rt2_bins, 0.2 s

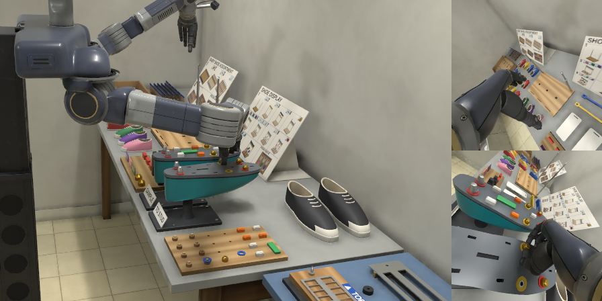R 500 25 154, 2 5 -100, 25 97 5, 4, tips 18 33 106, 18 60 108, 7 44 65, -10 41 58, -21 40 53. L 539 559 429, -1 0 -100, -34 -94 0, 96, tips 15 12 123, 21 -106 124, 4 -106 125, -13 -107 122, -28 -104 102. Base. Camera -42 -1451 753, 33 88 -33, 94 -33 6

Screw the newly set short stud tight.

0 128 127 127 127 128 90 255 128 128 128 128 128 128 128 129 127 128 129 127 128 128 127 128 128 128 128 128 128 0 128 128 128 128 128 128 128 128 128 128 128 128 128 128 128 128 128 128
